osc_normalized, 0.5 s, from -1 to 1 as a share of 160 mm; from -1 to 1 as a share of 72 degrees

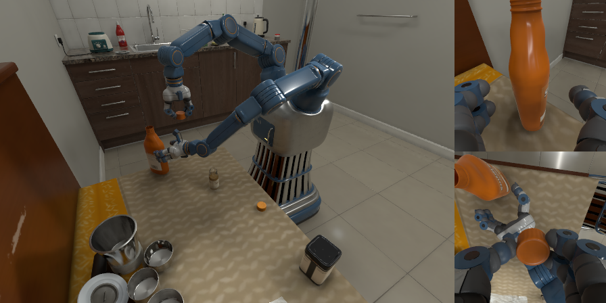R 608 -20 318, 0 0 -100, -100 -6 0, 29, tips 0 -26 115, 15 26 117, -15 26 117. L 690 -35 149, 62 -73 -28, -76 -65 0, 90, tips 0 57 116, 15 -56 117, -15 -56 117. Camera 802 794 681, -37 -73 -57, -89 46 -1

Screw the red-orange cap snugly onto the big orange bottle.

[0.000, 0.000, 0.000, 0.000, 0.000, 0.000, 0.75, 0.000, 0.000, 0.000, 0.000, 0.000, 0.000, 0.000, 0.000, 0.000, 0.203, -0.239, -0.119, 0.000, 0.000, 0.000, -0.57, 0.000, 0.000, 0.000, 0.000, 0.000, 0.000, 0.000, 0.000, 0.000]
